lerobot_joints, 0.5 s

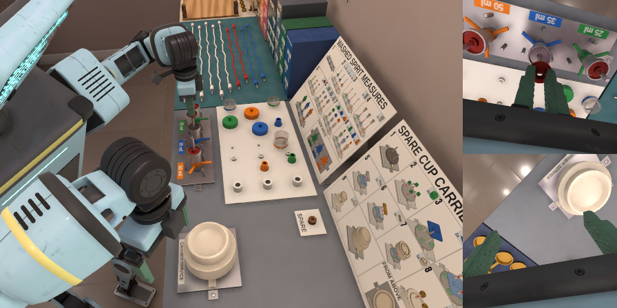R joints 141 14 -90 85 -70 97 -108, 497 -22 237, 0 0 -100, 0 100 0, 110. L joints -25 78 78 137 102 -111 67, 281 434 156, -1 0 -100, -49 87 0, 14. Torso joints 376. Base. Camera 737 -219 755, -31 63 -71, 91 41 -4
{"right_j1.pos": 140.6, "right_j2.pos": 13.9, "right_j3.pos": -90.0, "right_j4.pos": 85.0, "right_j5.pos": -69.7, "right_j6.pos": 96.7, "right_j7.pos": -107.7, "right_grip.pos": 100, "left_j1.pos": -25.1, "left_j2.pos": 77.5, "left_j3.pos": 78.1, "left_j4.pos": 136.9, "left_j5.pos": 102.3, "left_j6.pos": -111.2, "left_j7.pos": 67.0, "left_grip.pos": 12, "t1.pos": 375.9, "forward.pos": 0.0, "left.pos": 0.0, "turn_left.pos": 0.0}

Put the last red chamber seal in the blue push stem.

{"right_j1.pos": 140.6, "right_j2.pos": 13.9, "right_j3.pos": -90.0, "right_j4.pos": 85.0, "right_j5.pos": -69.7, "right_j6.pos": 96.7, "right_j7.pos": -107.7, "right_grip.pos": 100, "left_j1.pos": -26.1, "left_j2.pos": 76.5, "left_j3.pos": 76.1, "left_j4.pos": 137.6, "left_j5.pos": 100.0, "left_j6.pos": -109.4, "left_j7.pos": 66.3, "left_grip.pos": 7, "t1.pos": 375.9, "forward.pos": 0.0, "left.pos": 0.0, "turn_left.pos": 0.0}
